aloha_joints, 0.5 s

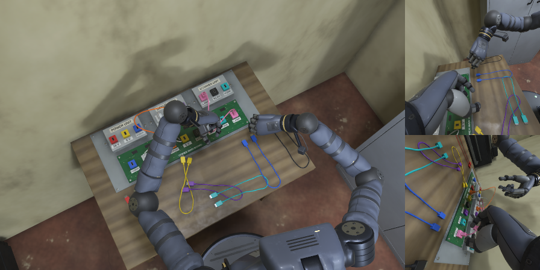R joints 42 43 -36 108 74 -62 -62, 570 -136 121, 58 10 -81, -5 100 8, 13, tips 15 27 124, 15 67 125, 6 44 74, -10 40 66, -22 39 60. L joints 69 22 -43 80 89 -98 -2, 532 54 217, -41 -7 -91, -44 89 13, 16, tips 15 -25 125, 15 -68 126, 6 -44 74, -10 -40 66, -22 -39 60. Torso joints 663. Base. Camera 102 250 1489, 33 -12 -94, -28 -96 3
[1.208, 0.376, -0.754, 1.403, 1.560, -1.703, -0.041, 0.16, 0.015, -0.025, 0.125, 0.015, -0.068, 0.126, 0.006, -0.044, 0.074, -0.010, -0.040, 0.066, -0.022, -0.039, 0.060, 0.726, 0.742, -0.630, 1.878, 1.294, -1.074, -1.080, 0.14, 0.015, 0.027, 0.124, 0.015, 0.067, 0.125, 0.006, 0.044, 0.074, -0.010, 0.040, 0.066, -0.022, 0.039, 0.060, 0.663, 0.000, 0.000, 0.000]

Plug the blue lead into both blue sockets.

[1.189, 0.374, -0.706, 1.395, 1.645, -1.728, -0.221, 0.16, 0.015, -0.025, 0.125, 0.015, -0.068, 0.126, 0.006, -0.044, 0.074, -0.010, -0.040, 0.066, -0.022, -0.039, 0.059, 0.451, 0.831, -0.620, 1.982, 1.221, -0.732, -1.437, 0.14, 0.015, 0.027, 0.124, 0.015, 0.066, 0.125, 0.006, 0.044, 0.075, -0.010, 0.040, 0.066, -0.022, 0.039, 0.060, 0.663, 0.000, 0.000, 0.000]
